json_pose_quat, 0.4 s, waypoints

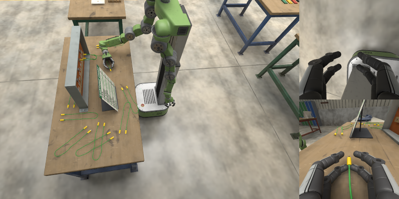R 476 -5 866, -20 93 -31, 98 22 0, 22, tips 18 -19 146, 18 19 147, -18 9 143, -18 -9 143. L -147 275 491, -27 11 -96, 96 1 -27, 40, tips 18 28 147, 18 -28 147, -18 -28 147, -18 28 147. Base. Camera 340 1074 2112, -14 -48 -87, -99 14 8
{"right": {"position": [0.476, -0.005, 0.866], "rotation": [0.458, -0.506, -0.631, -0.369], "gripper": 0.022, "thumb": [0.018, -0.019, 0.146], "index": [0.018, 0.019, 0.147], "middle": [-0.018, 0.009, 0.143], "ring": [-0.018, -0.009, 0.143]}, "left": {"position": [-0.147, 0.275, 0.491], "rotation": [0.138, -0.703, -0.696, 0.058], "gripper": 0.040, "thumb": [0.018, 0.028, 0.147], "index": [0.018, -0.028, 0.147], "middle": [-0.018, -0.028, 0.147], "ring": [-0.018, 0.028, 0.147]}, "base": [0.000, 0.000, 0.000]}

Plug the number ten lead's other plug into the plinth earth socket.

{"right": {"position": [0.476, -0.005, 0.911], "index": [0.018, 0.019, 0.146], "middle": [-0.018, 0.002, 0.140], "ring": [-0.018, -0.002, 0.140]}, "left": {"index": [0.018, -0.028, 0.146], "middle": [-0.018, -0.028, 0.146], "ring": [-0.018, 0.028, 0.146]}}
